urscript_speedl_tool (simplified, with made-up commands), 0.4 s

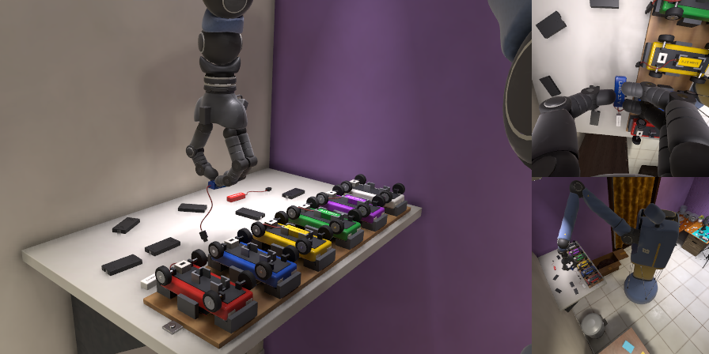R -83 289 857, -1 100 0, 82 1 -57, 8, tips 0 -18 159, 15 10 158, -15 15 161. Base. Camera 1231, 1 31 95, 100 -3 0

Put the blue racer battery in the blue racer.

speedl(in_tool([-0.102, 0.072, 0.004, -0.02, 0.00, 1.61]), a=5)
rq_move(255)
set_thumb([0.000, 0.000, 0.000])
set_index([0.000, 0.000, 0.000])
set_middle([0.000, 0.000, 0.000])
set_base([0.000, 0.000, 0.000])
